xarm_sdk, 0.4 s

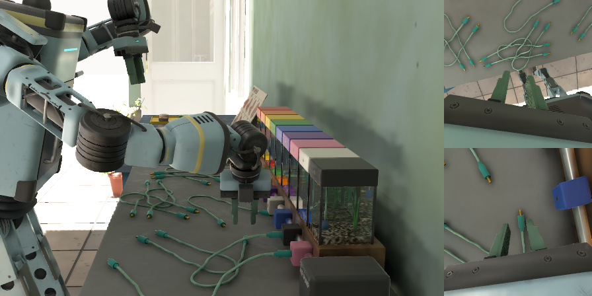R 551 -254 883, 2 34 -94, 100 -6 0, 30. L 278 144 1173, 19 -9 -98, -45 -89 0, 30. Base. Camera 420 -1527 1294, 6 98 -19, 100 -6 1
right.set_servo_cartesian([551.4, -254.5, 883.4, 179.9, -20.2, 86.8])
right.set_gripper_position(232)
left.set_servo_cartesian([278.5, 144.4, 1173.2, -179.8, -12.3, -26.8])
left.set_gripper_position(232)
base.move(0.0, 0.0, 0.0)

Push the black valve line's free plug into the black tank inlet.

right.set_servo_cartesian([553.4, -254.2, 875.6, 179.8, -20.2, 84.6])
left.set_servo_cartesian([278.2, 144.3, 1173.5, -179.8, -12.3, -26.8])
base.move(0.1, 0.0, 0.0)
